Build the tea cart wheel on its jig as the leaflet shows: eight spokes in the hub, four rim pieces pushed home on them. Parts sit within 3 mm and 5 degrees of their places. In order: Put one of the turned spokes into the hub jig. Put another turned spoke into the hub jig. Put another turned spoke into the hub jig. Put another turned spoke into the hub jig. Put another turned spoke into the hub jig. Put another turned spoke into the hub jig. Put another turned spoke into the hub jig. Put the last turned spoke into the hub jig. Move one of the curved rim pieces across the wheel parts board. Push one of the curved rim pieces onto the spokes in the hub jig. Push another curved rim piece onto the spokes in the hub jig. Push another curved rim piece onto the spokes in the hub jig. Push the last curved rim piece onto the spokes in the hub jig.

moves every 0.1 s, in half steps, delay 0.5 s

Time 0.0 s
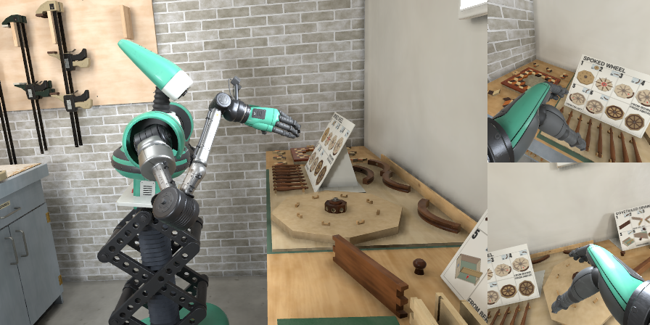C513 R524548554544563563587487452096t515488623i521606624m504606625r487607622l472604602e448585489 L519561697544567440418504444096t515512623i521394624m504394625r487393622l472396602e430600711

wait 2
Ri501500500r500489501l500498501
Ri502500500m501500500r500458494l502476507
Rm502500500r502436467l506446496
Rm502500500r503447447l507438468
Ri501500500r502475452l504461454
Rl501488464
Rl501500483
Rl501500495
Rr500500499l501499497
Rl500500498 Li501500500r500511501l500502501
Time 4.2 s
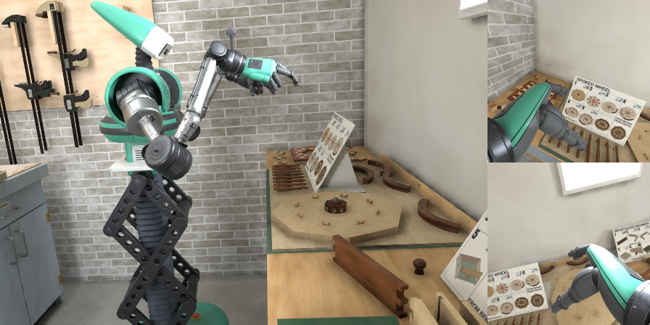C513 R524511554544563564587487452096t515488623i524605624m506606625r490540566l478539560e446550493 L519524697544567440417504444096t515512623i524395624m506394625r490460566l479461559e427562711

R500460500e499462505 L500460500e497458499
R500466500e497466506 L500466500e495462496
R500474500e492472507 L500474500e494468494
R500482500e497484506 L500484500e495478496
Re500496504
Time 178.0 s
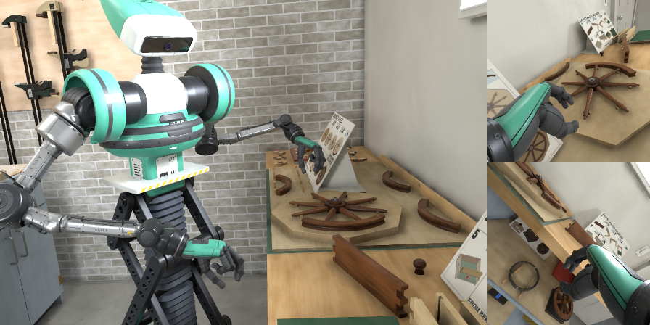C513 R480622462540591491591461514026t515526624i524567625m506567625r490540566l479539560e358566460 L552592592494591460417518553034t515478625i524429625m506429625r490460566l478461559e454565631

L462528587515470503500
L469526571514474501500
L476522553511482503500
L486514531507488500500
L495508515
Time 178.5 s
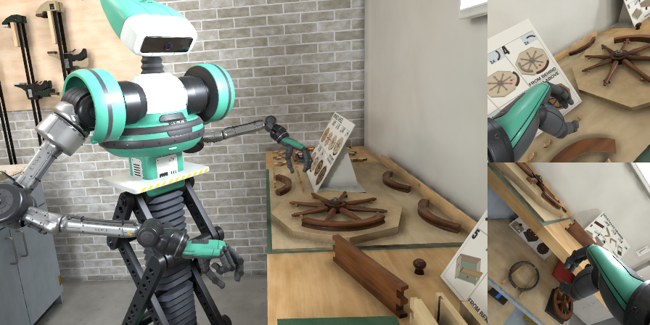C513 R480622462540591491591461514026t515526624i524567625m506567625r490540566l479539560e358566460 L544599621501596473403508525034t515478625i524429625m506429625r490460566l478461559e437561627

L498504504
hold
hold
hold
hold
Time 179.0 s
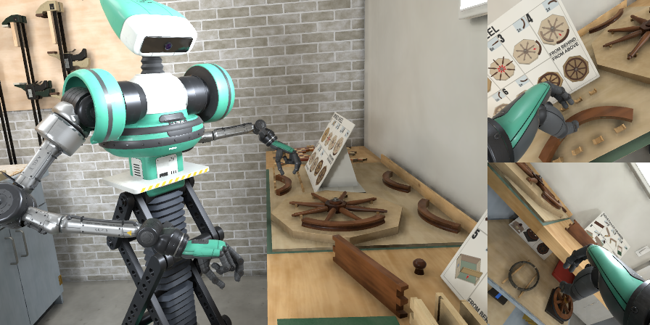C513 R480622462540591491591461514026t515526624i524567625m506567625r490540566l479539560e358566460 L538604635504598482400506508034t515478625i524429625m506429625r490460566l478461559e432560623

L502506499
L503516498
L502528496
L501536495501500502500
L501538497
L502532499
L501522497
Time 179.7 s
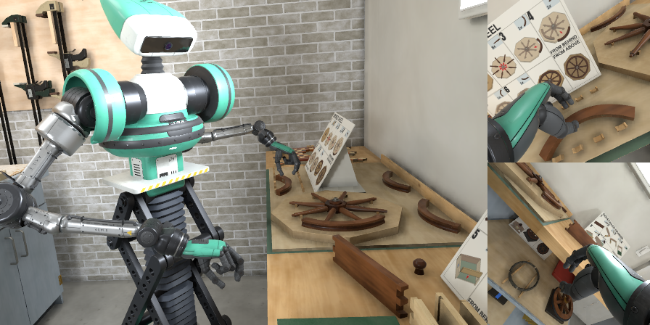C513 R480622462540591491591461514026t515526624i524567625m506567625r490540566l479539560e358566460 L538606636504598482400506508034t515478625i524429625m506429625r490460566l478461559e432560623

L500512500
hold
L500502500
hold
hold
